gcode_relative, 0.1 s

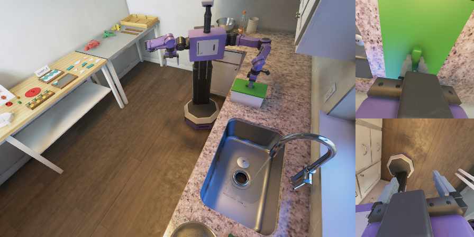R 322 -335 1160, 0 0 -100, 0 -100 0, 94. L 573 287 1058, 1 0 -100, -87 48 -1, 19. Base. Camera 1606 -272 1945, -64 -3 -76, 3 100 -7

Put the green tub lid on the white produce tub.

T2 G91 G1 X-0.9 Y-0.2 Z5.0 A0.0 B0.0 C0.0 S0.0
